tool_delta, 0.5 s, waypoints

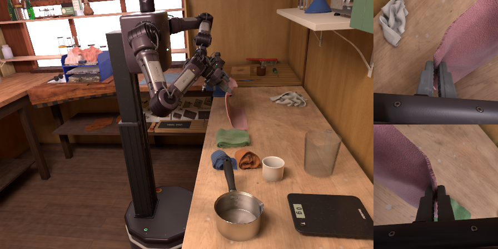R 176 434 1313, 69 72 -8, 42 -49 -76, 5. L 201 435 1527, 69 72 -8, -59 49 -64, 6. Base. Camera 1514, -3 42 91, 100 7 0

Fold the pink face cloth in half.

R459459496508492500495 L460540497492492499501 B500500500
